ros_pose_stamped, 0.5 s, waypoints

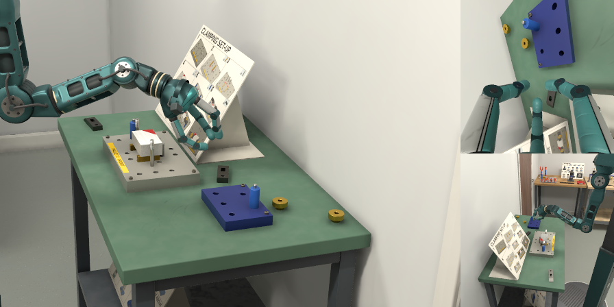R 539 114 139, 62 16 -77, -78 23 -58, 32, tips 0 -24 153, 21 12 152, -21 12 152. Base. Camera 1054 -1467 787, -26 89 -38, 95 30 3
pose: {position: {x: 0.5392, y: 0.1144, z: 0.1389}, orientation: {x: -0.604, y: 0.721, z: -0.146, w: 0.306}}
gripper: {position: 0.0317}
thumb: {thumb_x: 0.0000, thumb_y: -0.0239, thumb_z: 0.1525}
index: {index_x: 0.0210, index_y: 0.0121, index_z: 0.1521}
middle: {middle_x: -0.0210, middle_y: 0.0121, middle_z: 0.1525}
base: {forward: 0.0000, left: 0.0000, turn_left: 0.000}

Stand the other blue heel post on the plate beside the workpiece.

pose: {position: {x: 0.6626, y: 0.0335, z: 0.1259}, orientation: {x: -0.621, y: 0.783, z: -0.026, w: 0.039}}
gripper: {position: 0.0313}
thumb: {thumb_x: 0.0000, thumb_y: -0.0240, thumb_z: 0.1525}
index: {index_x: 0.0213, index_y: 0.0117, index_z: 0.1521}
middle: {middle_x: -0.0204, middle_y: 0.0120, middle_z: 0.1528}
base: {forward: 0.0002, left: 0.0000, turn_left: 0.000}
